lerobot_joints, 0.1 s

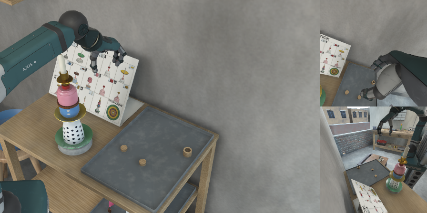R joints -47 -8 89 59 19, 357 360 455, -10 18 -98, 84 54 2, 60, tips 15 9 124, 24 84 125, 7 84 125. Torso joints 501. Base. Camera 422 -650 1121, 8 76 -64, 100 -9 3
{"j1.pos": -47.4, "j2.pos": -7.5, "j3.pos": 89.3, "j4.pos": 58.8, "j5.pos": 18.9, "grip.pos": 62, "thumb_x.pos": 14.8, "thumb_y.pos": 9.3, "thumb_z.pos": 124.1, "index_x.pos": 23.8, "index_y.pos": 84.3, "index_z.pos": 125.1, "middle_x.pos": 6.7, "middle_y.pos": 84.1, "middle_z.pos": 125.0, "t1.pos": 501.1, "forward.pos": 0.0, "left.pos": 0.0, "turn_left.pos": 0.0}

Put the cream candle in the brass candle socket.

{"done": true}
